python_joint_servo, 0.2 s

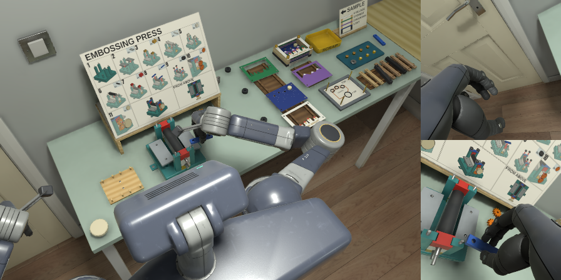R joints 63 81 -78 118 53 -88 63, 471 -252 165, 0 0 -100, 97 -24 0, 11, tips 14 32 124, 23 57 126, 6 59 125, -10 42 56, -22 42 51. L joints 76 85 -71 122 62 -92 60, 432 310 201, 0 0 -100, -94 -35 0, 37, tips 15 -20 124, 24 -72 125, 6 -73 125, -10 -40 66, -21 -39 59. Torso joints 528. Base. Camera -157 84 1124, 51 -30 -81, -51 -86 0
right.servo_j([1.107, 1.410, -1.369, 2.052, 0.929, -1.535, 1.095])
right.gripper.move(0.011)
right.move_thumb(0.014, 0.032, 0.124)
right.move_index(0.023, 0.057, 0.126)
right.move_middle(0.006, 0.059, 0.125)
right.move_ring(-0.010, 0.042, 0.056)
right.move_little(-0.022, 0.042, 0.051)
left.servo_j([1.320, 1.477, -1.241, 2.123, 1.084, -1.600, 1.050])
left.gripper.move(0.037)
left.move_thumb(0.015, -0.020, 0.124)
left.move_index(0.024, -0.072, 0.125)
left.move_middle(0.006, -0.073, 0.125)
left.move_ring(-0.010, -0.040, 0.066)
left.move_little(-0.021, -0.039, 0.059)
torso.move(0.528)
base.move(0.000, 0.000, 0.000)

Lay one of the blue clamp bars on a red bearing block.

right.servo_j([1.017, 1.412, -1.359, 2.046, 0.961, -1.490, 1.026])
right.gripper.move(0.000)
right.move_thumb(0.017, 0.046, 0.120)
right.move_index(0.022, 0.050, 0.123)
right.move_middle(0.006, 0.053, 0.123)
left.servo_j([1.320, 1.478, -1.240, 2.124, 1.084, -1.601, 1.051])
left.move_thumb(0.015, -0.020, 0.125)
left.move_ring(-0.010, -0.040, 0.065)
